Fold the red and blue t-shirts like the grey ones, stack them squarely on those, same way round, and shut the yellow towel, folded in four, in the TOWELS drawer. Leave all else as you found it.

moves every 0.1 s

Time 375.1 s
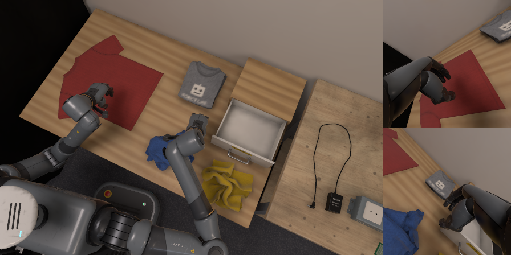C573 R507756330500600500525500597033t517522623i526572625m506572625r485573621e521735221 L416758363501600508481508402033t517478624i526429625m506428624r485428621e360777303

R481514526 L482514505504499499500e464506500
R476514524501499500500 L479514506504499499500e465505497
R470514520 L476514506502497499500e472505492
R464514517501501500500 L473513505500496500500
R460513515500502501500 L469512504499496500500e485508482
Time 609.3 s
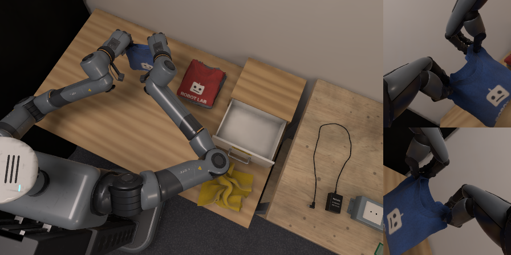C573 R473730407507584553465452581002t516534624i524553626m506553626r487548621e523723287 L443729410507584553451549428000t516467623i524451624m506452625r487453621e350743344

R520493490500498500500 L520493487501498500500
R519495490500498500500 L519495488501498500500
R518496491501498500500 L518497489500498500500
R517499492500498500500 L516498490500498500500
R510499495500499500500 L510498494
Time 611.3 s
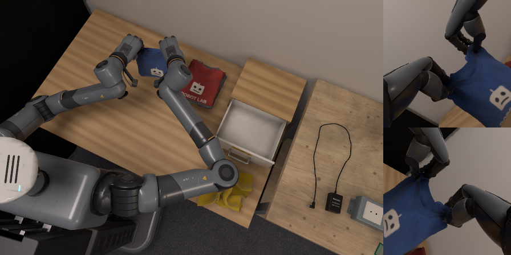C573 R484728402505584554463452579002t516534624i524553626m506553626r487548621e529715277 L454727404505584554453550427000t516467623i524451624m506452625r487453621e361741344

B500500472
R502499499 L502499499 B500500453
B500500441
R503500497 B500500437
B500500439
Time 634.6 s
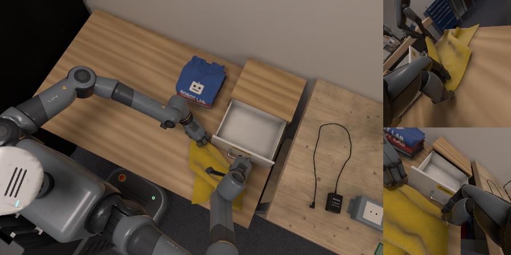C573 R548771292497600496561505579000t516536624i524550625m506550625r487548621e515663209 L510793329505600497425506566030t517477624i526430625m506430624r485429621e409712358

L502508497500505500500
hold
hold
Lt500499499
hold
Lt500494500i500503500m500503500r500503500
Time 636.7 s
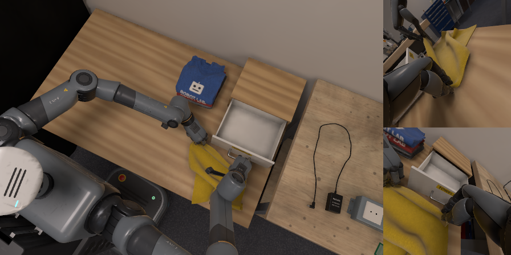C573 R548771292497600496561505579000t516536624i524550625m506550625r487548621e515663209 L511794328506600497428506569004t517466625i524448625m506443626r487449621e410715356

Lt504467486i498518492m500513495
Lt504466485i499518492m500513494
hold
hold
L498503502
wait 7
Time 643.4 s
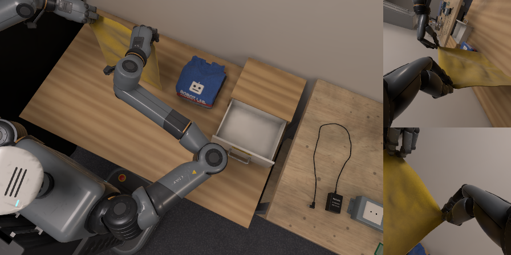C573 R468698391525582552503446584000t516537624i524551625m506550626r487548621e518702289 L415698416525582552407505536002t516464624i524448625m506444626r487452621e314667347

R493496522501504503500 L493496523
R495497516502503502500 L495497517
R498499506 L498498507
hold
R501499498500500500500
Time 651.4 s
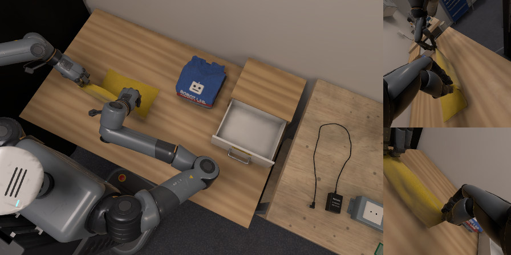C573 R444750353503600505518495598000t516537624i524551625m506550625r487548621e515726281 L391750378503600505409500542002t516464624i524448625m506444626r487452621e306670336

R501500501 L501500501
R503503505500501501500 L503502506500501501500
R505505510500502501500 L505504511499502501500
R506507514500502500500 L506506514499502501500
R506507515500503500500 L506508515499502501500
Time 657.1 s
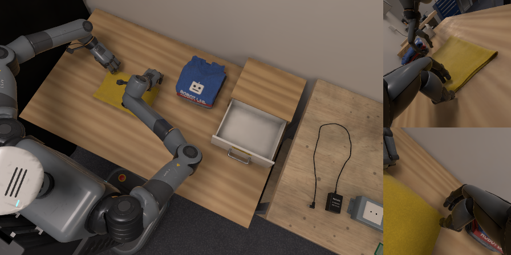C573 R458783392500600500537500593031t517523623i526570624m506571624r485571621e501731293 L405789418505600497416506554030t517477623i526430624m506430624r485430621e344701371

R486493496500486500500 L499499500
R483493495499486500500 L499498499500499500500
R479493493499485500500
R476494492499484501500e503493502 L500499500500499500500
R474495491499483501500 L499499501
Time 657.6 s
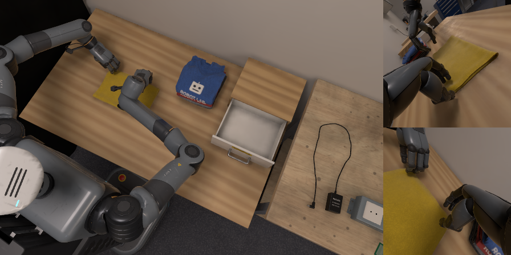C573 R448779388501600498507502600031t517523623i526570624m506571624r485571621e503728293 L405789418505600497415506553030t517477623i526430624m506430624r485430621e343700371

R471494491500483500500 L499499500500499500500
R470495491499483500500 L499499500500498500500
R469496492499482500500
R469497493499482501500 L500499499500499500500
R471498495499482501500 L501499499500499500500
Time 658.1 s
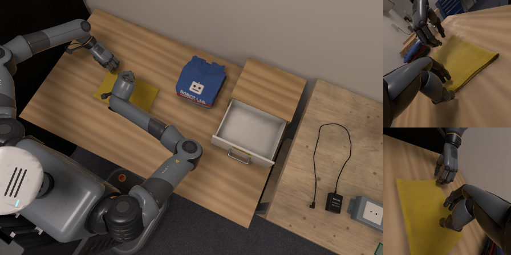C573 R431776384501600497473503596031t517523623i526570624m506571624r485571621e501725297 L404788418505600497414506551030t517477623i526430624m506430624r485430621e342700370

R473499497499482500500
R474500498499483500500 L500499500500499500500
R475501499500483500500e490491512
R475502499500484500500 L500500500500499500500
R477503500499485500500 L500499499500498500500
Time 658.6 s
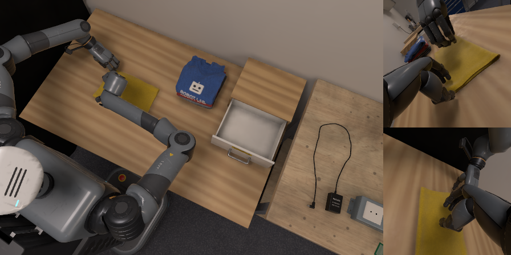C573 R417777382503600497444504582031t517523623i526570624m506571624r485571621e495721303 L404788418505600497413506549030t517477623i526430624m506430624r485430621e341699370

R478504501499485500500
R478505501500486500500 L499499500500499500500
R479505501500487500500 L500500500
R481505501500488500500 L500500500500499500500e502495501
R482505502500489500500 Le502495501
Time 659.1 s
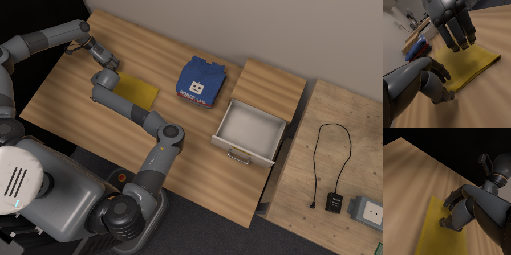C573 R405780383504600497424506565031t517523623i526570624m506571624r485571621e486719308 L404788418505600497412506547030t517477623i526430624m506430624r485430621e341698370

R484506502499490500500 L500499500500499500500
R485505502499490500500
R485504502500490500500
R485505502500491499500 L500500499500499500500
R487505502500492499500
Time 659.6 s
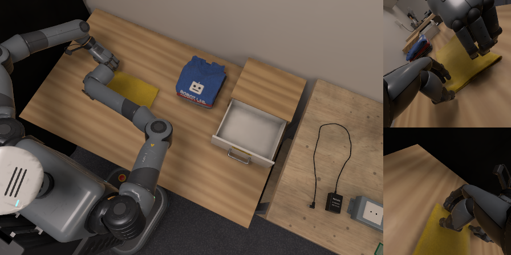C573 R397782384506600496414507550031t517523623i526570624m506571624r485571621e476719312 L404787418505600497411506546030t517477623i526430624m506430624r485430621e341697370

R492503501
hold
hold
hold
hold
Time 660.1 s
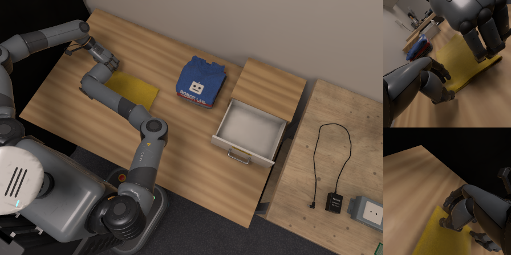C573 R394784385506600497411507546031t517523623i526570624m506571624r485571621e474719313 L404788418505600497411506546030t517477623i526430624m506430624r485430621e340697370

R497504502e496497502 L501502499
R495508504e491495504 L502504499
R493512504e488495504 L503507499
R493514504e487494503 L503508499
R495515503e487496503 L503509498
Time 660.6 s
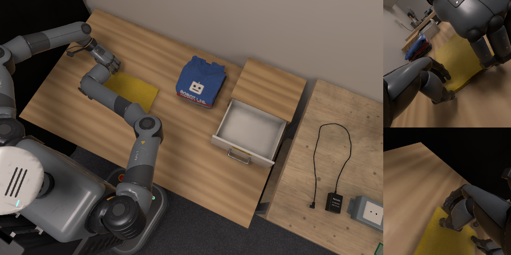C573 R392788386507600497411507546031t517523623i526570624m506571624r485571621e468717314 L405790418505600497411506546030t517477623i526430624m506430624r485430621e342699371

R497516501e490501500 L502510498
R499514500 L502509498
R500511500 L501507499
R500507500 L501504500
Li500499501m500499501
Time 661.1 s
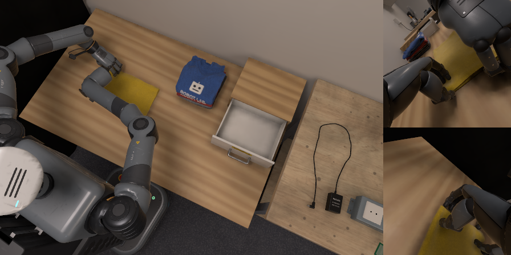C573 R391795387507600497411507546031t517523623i526570624m506571624r485571621e464718314 L406794417505600497411506546029t517477623i526431624m506431624r485430621e343701371

hold
L500503500i500498501
Rt500503500i500498500m500498500r500498500 Lt500497500i500502500m500501501r500503500
Rt500505500i500496500m500496500r500496500 Lt500495500i500505500m500504500r500505500
R501502500500500501500r500496500 Lm500505500r500505500
Rt500505500i500496500m500496500r500496500 L500503500t500496500i500505500m500505500r500506500
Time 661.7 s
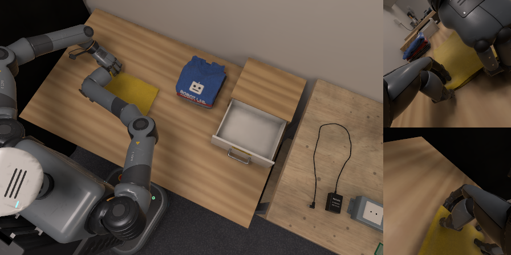C573 R391795387506600497411507546026t516525624i525567624m506567624r486567621e465718314 L407794417505600497411506546023t517473623i525434625m506434624r486434621e343701371

Rt500505500i500496500m500496500r500496500 L500504500t500496500i499506500m500504500r500506500
R501502501500500501500t500505500i500496500m500496500r500496500 Li499506500m500505500r500506500
Rt500503499i500496500m500496500r500496500 Lt500496500i499506499m500505500r501506500
R501502500501500501500t500500499i500496500m500496500r500496500 Lt500496500i499507499m500505500r501506500
Ri500496500m500496500r500496500 L499504501t500495500i499507500m500505500r501506500
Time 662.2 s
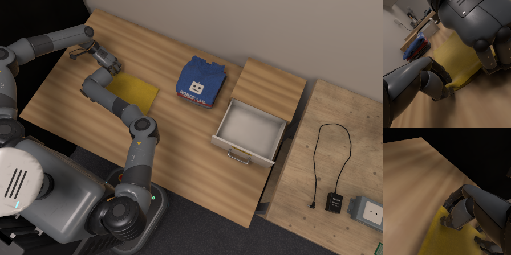C573 R392795386506600498411506546018t517527623i525561625m506562624r486561621e466718314 L407794417506600497411506546012t517469624i525441625m506440624r487443621e343701371

Ri500495500m500496500r500496500 Lt500495500m500505500r501506500
Ri500495500m500496500r500495500 Lt500494500i499507500m500505500r501506500
R501502501i500495500m500496500r500495500 Lt500493500i500502499m500506500r500505499
Rt501500501i500495500m500495500r500495500 L499505500i500502498m500506499
Ri499495500m500495500r500495500 Lt500497499m500507499
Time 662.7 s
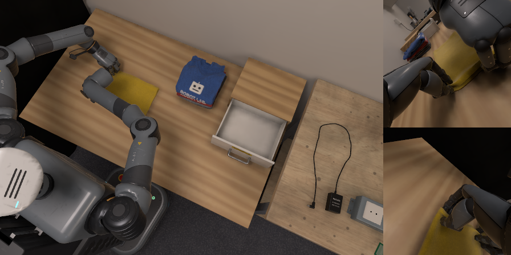C573 R392795386505600498411506546012t516526623i524555625m506555624r487554621e466718314 L407793417506600497411506546005t517466625i524445626m506445626r487452621e343701371

Ri499494499m500495500r500495500 Lt500489497i499510497m500504498r500501500
Ri499494499m500495500r500495500 Lt501478492i499516495m500506496
Rm500495500r500496500 Lt503469487i498521492m500509495
Rt501510498i500496499m500498499 Lt504467485i498521491m500509495
R502502500t502521494i499490496m500496497 Lt504468486
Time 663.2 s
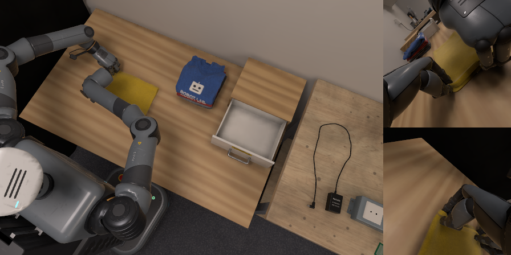C573 R391795386505600498411505546006t516527624i524549624m506550625r487548621e466718314 L407793417505600497411506545000t517463624i524447626m506447625r487452621e343701371

R503497499500500501500t503531489i499485493m500493495 L500499500500500501500
R504489499500500502500t504531488i499484492m500491495 L502492499501500502500
R505483498501500502500t504530489 L505486499501500502500
R507481497501500502500 L507481498501499502500
R508481496501500502500 L509480496501499502500
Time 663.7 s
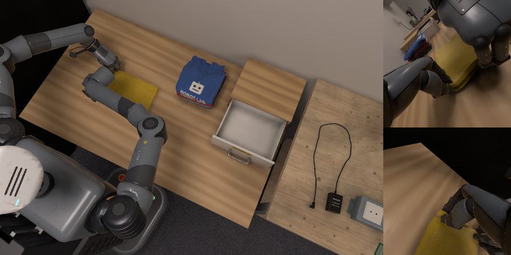C573 R394788386503600499411503546002t516531623i524549624m506551625r487548621e473716314 L409788416503600498411503545000t517463624i524447626m506447625r487453621e341697371

R509481495501500502500t504529489i499482492m500490495 L509481495501499502500
R511482494501500502500e521490498 L512482495501500502500
R513483494501500503500t504529488m500489495e523490496 L514483494502499503500
R518482492501499504500t504531488 L518483492502499504500
R522482489501499504500m500489495 L523482490502499504500
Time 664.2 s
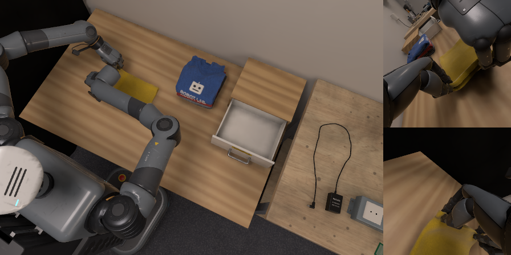C573 R401778383497600502411497545002t516531623i524549624m506551625r487548621e486712311 L416778413497600501410497543000t517463624i524447626m506447625r487453621e341690370

R526483487502499504500 L527482488502499504500e511485503
R529484486502499504500m500488494 L529484486502499504500
R530489485501499504500 L531489486502499504500
R530494485501499505500 L530494486502498505500
R529501486502499505500 L530500486503498505500
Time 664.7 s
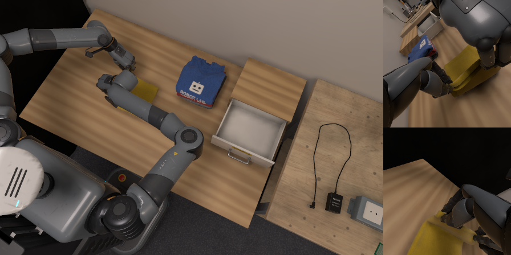C573 R416771375489599506411488544002t516531624i524549624m506550626r487548621e505711301 L432771406489599504409488541000t517463624i524447626m506447625r487453621e349684372

R529506487502499505500e524504476 L530506487503499505500e526496505
R528511487502499505500e521506476 L529511487502499505500
R527514488502499505500t504531488e518508476 L527513488502499505500
R524515489502500505500 L524515489503499505500
R521514490502500504500 L522514490503498504500
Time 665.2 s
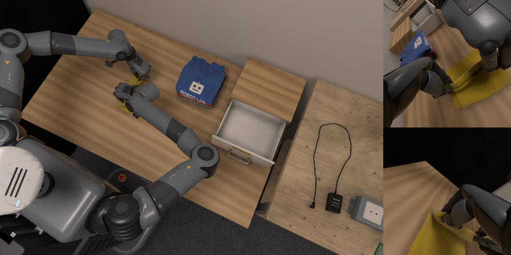C573 R431777369480597510412477542002t516532624i524549624m506551626r487548621e516715288 L447777399479597508410477538000t516463624i524447626m506447625r487453621e364685375

R518514491501499504500 L518514491502499503500
R516514492501500504500 L516513493502499503500
R513515493502500504500 L514514494502499504500
R512514494502500504500 L513514494502500503500
R511514495501500504500 L512514495502500503500
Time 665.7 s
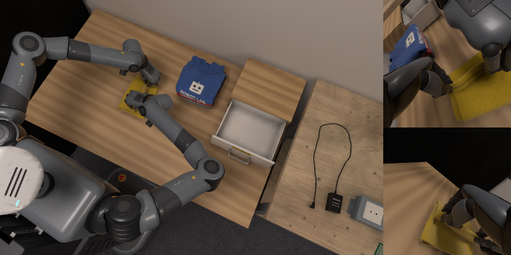C573 R439785365472595514414469540001t516532624i524549625m506551626r487548621e519721278 L456784395472595511411470535000t516463624i524447626m506447625r487453621e375688375

R510513495501500503500 L510513496e518505498
R506509496501500502500 L506508497501499501500
hold
L500500500
hold
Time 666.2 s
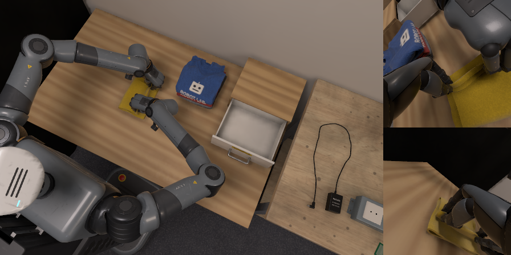C573 R442788363469594515415466540001t516532624i524549625m506551626r487548621e519725275 L458788394470595512412468534000t516463624i524447626m506447625r487453621e380689374

hold
R501500499t504530489i499483492m500489494 L501501500499501499500t504470487m500508496
R502499499499500499500t502518493i500495497m500500497r499508501 L501501499499500498500t503481492i499510496m500502498r499494501
R503498498498500497500t501496499i501515501m500515499r498523502 L501501499499500496500t501500498i501493500m500491500r499487501
R504498498498500496500t500481500i502526500m500528500r497532501 L502500499498500496500t500512500i501486500m500486500r498482501
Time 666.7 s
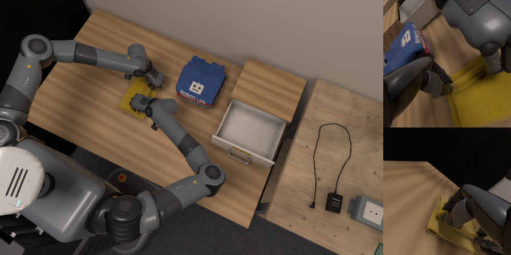C573 R443788363471595513414468541004t516534623i524554625m506556625r487557622e520724275 L459788393473596511411471534001t516462623i524445626m506444624r487447621e379690374

R505499498498500495500t500477501i502525500m500522499r498523499e503488504 L502500499498500495500t500514500i501485499m500487500r499488500
R505499497498500494500t500483501i502517499r499509498e503486505 L503500499498500495500t500515500i501487498m500491500r499493499
R505498498498500494500t500494500m500505499r500503498e503488504 L503501498498500495500t500506500i501495499m500497500r500495499
R505499498497500495500e502490504 L503501498498500494500t500501500i500499500
R505499497497500495500t500501500 L504500498498500495500
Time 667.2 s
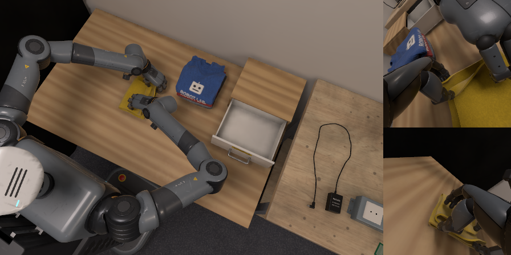C573 R446788362481598509412478542050t517513624i527580625m506579625r484580621e521718277 L461788393483598507408481535030t517477623i526430624m506431624r486432621e375693375

R504499498498500495500 L503500498498500496500i500501500
R504500498498500496500 L503500498498500496500t500499500
R503498498498500497500 L502499499499500497500
R501489500498503497500 L500490500499500497500
R501481501498506496500 L498479501499500496500
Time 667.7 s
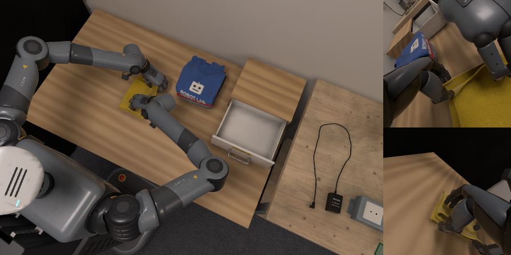C573 R448786361488599506411487544050t517514624i527580625m506580625r484580621e522714279 L462787392489599504407489536028t517476623i526431624m506431624r485431621e373694375

R500478501498508496500 L496475502498500496500
R500480502498509496500 L495477502498500496500
R500485503499509497500 L493482503499499497500
R501491505499510499500 L491485504
R501493506499512499500 L487487506499498499500e486490499
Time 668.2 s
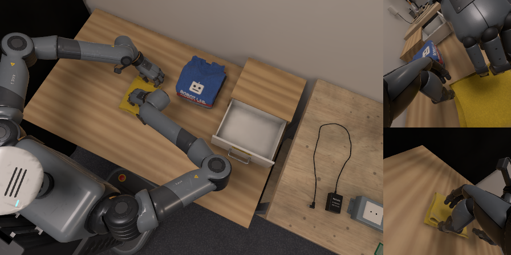C573 R448776362495600504420493559050t517514624i527580625m506580625r484580621e523708279 L459776393495600502407495535028t517476623i526431624m506431624r485431621e364689375

R501493508499513499500 L482487508499498499500
R500493510499513499500 L476487511499498499500
R500494513499514499500 L471487512499498499500
R500495515499516499500 L465488515499498499500
R500495517499517499500 L462489517499498499500e470492492
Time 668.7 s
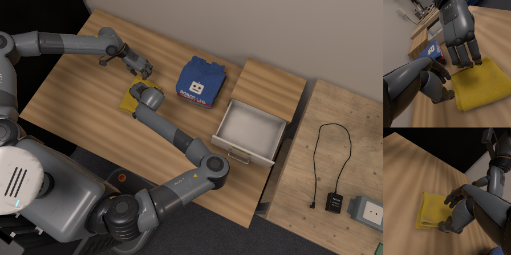C573 R449773368497600502438496579050t517514624i527580625m506580625r484580621e522711280 L445768400498600501405498531028t517476623i526431624m506431624r485431621e351686373

R501495518499517499500 L460490518500498499500e471493491
R500496519499517499500 L459491518500497499500e472494490
R500497519499518499500 L461493516499497499500
R500498519499518499500 L464494514499497500500
R500500518498517499500e487504515 L469495512499497500500
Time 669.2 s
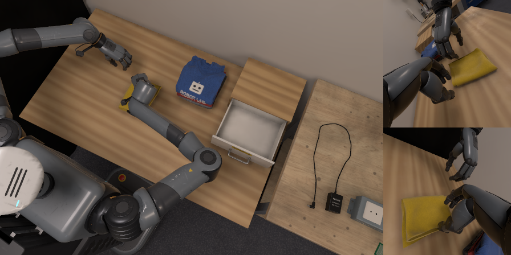C573 R449771379499600500468500595050t517514624i527580625m506580625r484580621e516716287 L423764409500600500404500526028t517476623i526431624m506431624r485431621e336683368

R501501517498517499500e486504515 L473496510500497500500
R501502517498517499500e486504514 L475497509500497500500
R501504516498517500500 L477497507500497500500
R501504515498516500500 L479497506500497500500
R500505514498515500500 L481498505500497501500
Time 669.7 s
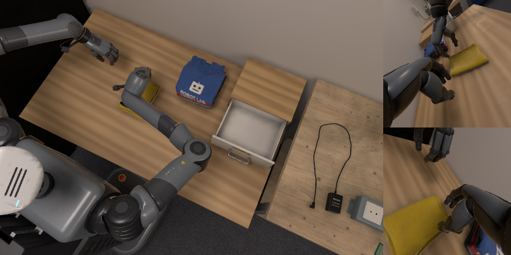C573 R449773388499600495499505600050t517514624i527580625m506580625r484580621e508718295 L410762413501600500402501521028t517476623i526431624m506431624r485431621e329681363

R500505513498513500500 L483498505499497501500
R501506512498512500500 L484498504499497500500
R501506512499512500500 L486498503500497500500
R500505511499511500500 L487499502
R500505510499510499500 L489499501500498500500
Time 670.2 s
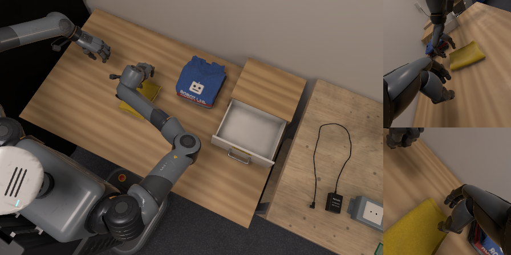C573 R449776395497600492523508597050t517514624i527580625m506580625r484580621e500721301 L401761415500600500401500516028t517476623i526431624m506431624r485431621e324680360

R501506510499510499500 L490499501500498500500
R501506509499509500500 L491500501500498500500
R500505508499508500500 L492500500
R500503504499505500500 L495500500500499500500
R500501501
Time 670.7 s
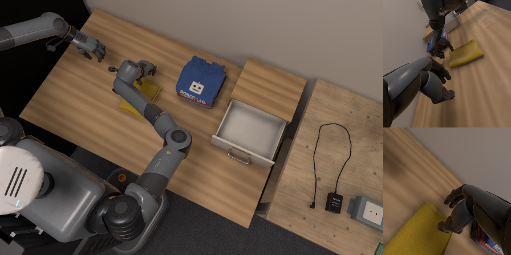C573 R450779399496599490538511592050t517514624i527580625m506580625r484580621e493721304 L397761416500600500401500513028t517476623i526431624m506431624r485431621e322679358

hold
hold
hold
R499506501
R499512502
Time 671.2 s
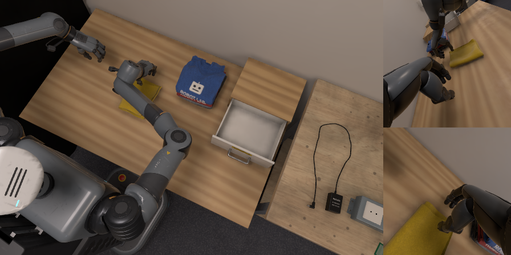C573 R450780399496599490538510592050t517514624i527580625m506580625r484580621e492722305 L397761416500600500401500512028t517476623i526431624m506431624r485431621e322680358

R499517502499501500500e494503501
R500520501e493504502
R500521501499501501500e493506500
R500521500
R500518499
